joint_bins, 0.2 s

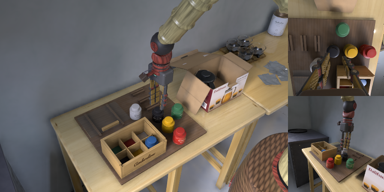R joints 10 24 34 88 1 33 92, 590 -93 876, -1 1 -100, -98 21 1, 38. Torso joints 262. Camera 144 580 1640, 45 -58 -67, -78 -62 1

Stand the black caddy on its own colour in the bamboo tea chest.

131 131 128 125 131 128 132 73 128
